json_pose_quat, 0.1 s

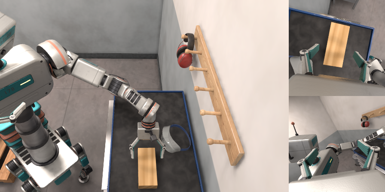R 389 -66 562, -38 92 -7, 89 35 -30, 144. L 725 289 92, 27 -27 -92, -71 -70 0, 128. Camera 1057 -144 1133, -44 51 -74, 73 68 4
{"right": {"position": [0.389, -0.066, 0.562], "rotation": [0.616, -0.494, -0.541, -0.288], "gripper": 0.144}, "left": {"position": [0.725, 0.289, 0.092], "rotation": [0.075, 0.905, -0.377, 0.181], "gripper": 0.128}}

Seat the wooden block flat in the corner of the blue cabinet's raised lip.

{"right": {"position": [0.388, -0.066, 0.562]}, "left": {"position": [0.729, 0.288, 0.084], "rotation": [0.074, 0.905, -0.377, 0.180]}}
